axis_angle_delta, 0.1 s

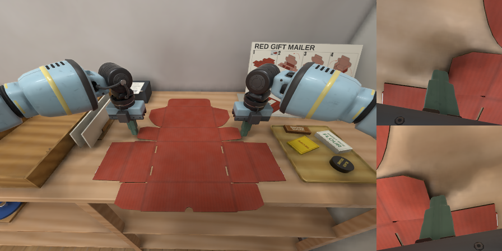R 612 -202 877, 0 0 -100, -2 -100 0, 0. L 614 208 877, 0 -1 -100, -1 -100 1, 0. Base. Head 1 41. Camera 219 1 1255, 75 1 -66, 1 -100 0

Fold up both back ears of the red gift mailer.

right position: -0.1 -0.3 -1.1; rotation: 0.92 -0.14 -0.36 0.3; gripper: 0.0
left position: 0.0 0.3 -1.2; rotation: -0.98 0.20 0.02 0.2
base: 0.0 0.0 0.0
